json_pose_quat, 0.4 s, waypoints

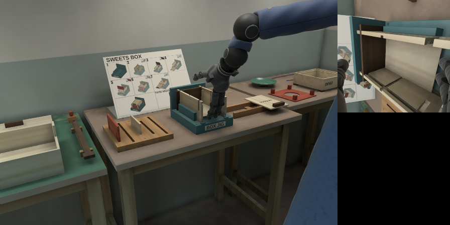R 883 -239 126, 70 -1 -71, -71 0 -71, 152, tips 0 -92 177, 15 90 178, -15 90 178. Base. Camera -26 364 467, 84 -40 -35, -44 -89 -4
{"arm": {"position": [0.883, -0.239, 0.126], "rotation": [0.268, -0.652, 0.655, -0.271], "gripper": 0.152, "thumb": [0.000, -0.092, 0.177], "index": [0.015, 0.090, 0.178], "middle": [-0.015, 0.090, 0.178]}, "base": [0.000, 0.000, 0.000]}

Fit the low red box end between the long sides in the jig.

{"arm": {"position": [0.874, -0.238, 0.138], "rotation": [0.269, -0.652, 0.655, -0.271], "gripper": 0.140, "thumb": [0.000, -0.080, 0.177], "index": [0.015, 0.078, 0.178], "middle": [-0.015, 0.078, 0.178]}}
